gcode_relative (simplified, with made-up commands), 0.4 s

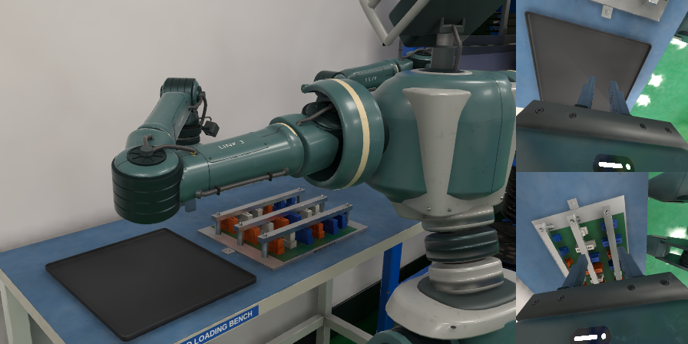R 322 23 146, 1 0 -100, -97 -26 -1, 55. L 261 398 151, 0 0 -100, -97 -26 0, 26. Base. Camera -597 690 483, 85 -45 -29, -46 -89 1

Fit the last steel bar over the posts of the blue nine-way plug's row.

T1 G91 G1 X54.9 Y-91.4 Z1.5
